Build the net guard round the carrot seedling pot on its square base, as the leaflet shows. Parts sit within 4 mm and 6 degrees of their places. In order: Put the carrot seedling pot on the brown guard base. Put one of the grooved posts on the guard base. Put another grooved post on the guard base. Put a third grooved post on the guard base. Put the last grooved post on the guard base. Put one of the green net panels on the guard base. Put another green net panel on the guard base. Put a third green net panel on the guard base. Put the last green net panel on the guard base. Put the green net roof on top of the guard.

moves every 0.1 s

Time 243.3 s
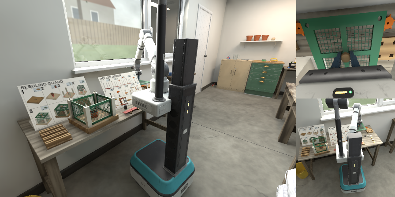C520 R473592645500600500565500576027e497471579

R519432499
R518432495
R516432490500499500500
R511435481
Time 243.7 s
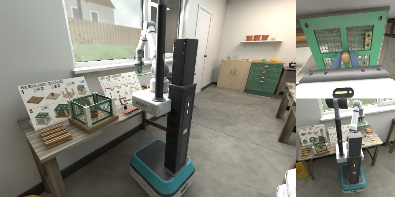C520 R481561642499600500565500576027e505458566

R505438471
R497445460
R490453451499499500500
R483463444
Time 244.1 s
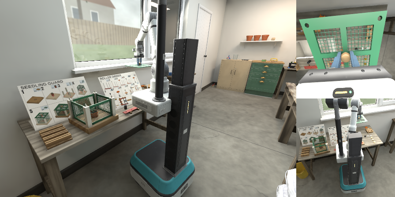C520 R480540625500600500564500577027e510446547

R478472441
R474480438500499500500
R472486437
R470492436499499500500
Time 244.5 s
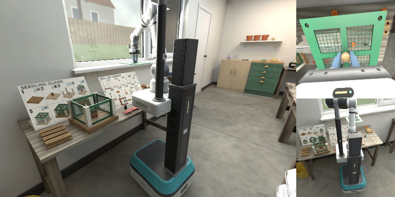C520 R470532600500600501563499577027e514439527

R468496436
R467499437
R467500437499499501500
R468500437
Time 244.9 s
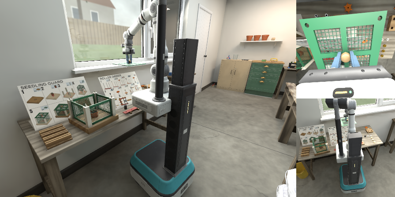C520 R458531574500600501563500578027e518437514

R467500437499499500500
R467500436499499500500
R467500436
R467501437
